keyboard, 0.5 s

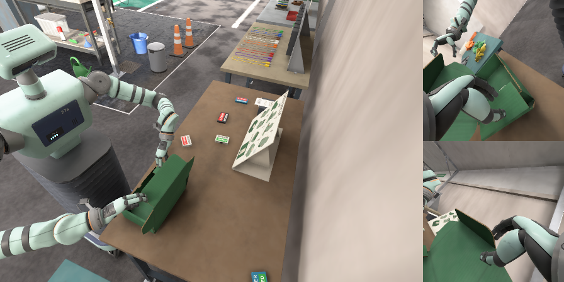R -212 664 350, 64 62 46, 65 -75 11, 39, tips 12 16 104, 17 69 104, 4 67 104. L -183 780 606, 9 100 -4, 29 1 96, 28, tips 12 -20 104, 18 -60 105, 4 -60 105. Base. Camera 1695, 3 72 69, 100 -4 0

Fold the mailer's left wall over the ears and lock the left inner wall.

R> a16 r6 s9 k3 q1 j7 x2 index 0 -7 1 middle 0 -4 1 L> a11 r60 w73 x1 index 0 1 0 middle -1 2 0
